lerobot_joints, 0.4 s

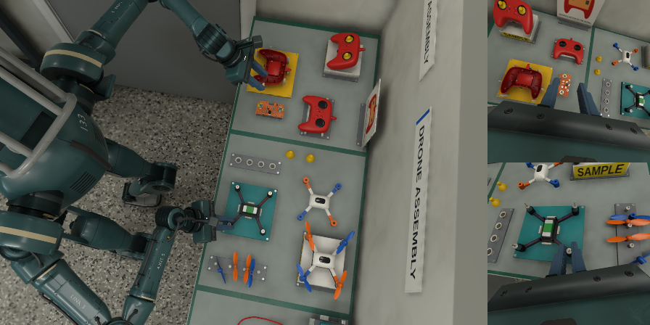R joints 70 37 -89 120 29 -75 -105, 486 -65 41, 67 17 -72, 26 -96 1, 11. L joints 89 74 -76 117 -111 73 45, 511 330 192, 62 -1 -78, -1 -100 0, 35. Torso joints 319. Base. Camera 576 -263 1253, -6 31 -95, 98 18 -1
{"right_j1.pos": 70.0, "right_j2.pos": 36.5, "right_j3.pos": -89.0, "right_j4.pos": 120.2, "right_j5.pos": 28.6, "right_j6.pos": -74.7, "right_j7.pos": -105.3, "right_grip.pos": 10, "left_j1.pos": 88.6, "left_j2.pos": 73.7, "left_j3.pos": -76.5, "left_j4.pos": 117.2, "left_j5.pos": -111.3, "left_j6.pos": 72.8, "left_j7.pos": 44.8, "left_grip.pos": 32, "t1.pos": 319.3, "forward.pos": 0.0, "left.pos": 0.0, "turn_left.pos": 0.0}

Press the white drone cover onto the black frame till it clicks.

{"right_j1.pos": 70.0, "right_j2.pos": 36.5, "right_j3.pos": -89.0, "right_j4.pos": 120.2, "right_j5.pos": 28.6, "right_j6.pos": -74.7, "right_j7.pos": -105.3, "right_grip.pos": 23, "left_j1.pos": 88.6, "left_j2.pos": 73.7, "left_j3.pos": -76.5, "left_j4.pos": 117.2, "left_j5.pos": -111.3, "left_j6.pos": 72.8, "left_j7.pos": 44.8, "left_grip.pos": 32, "t1.pos": 319.3, "forward.pos": 0.0, "left.pos": 0.2, "turn_left.pos": 0.0}
